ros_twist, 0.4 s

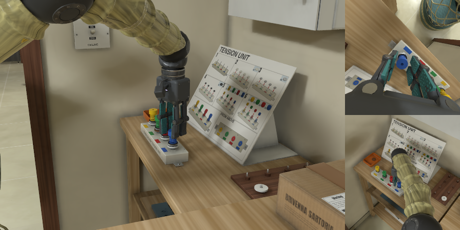R 653 145 52, 0 1 -100, -74 67 0, 34. Camera 700 -866 443, -5 94 -33, 100 5 0

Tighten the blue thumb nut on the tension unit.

twist: {linear: {x: 0.000, y: 0.000, z: -0.001}, angular: {x: -0.01, y: -0.02, z: 2.06}}
gripper: {position: 0.034}
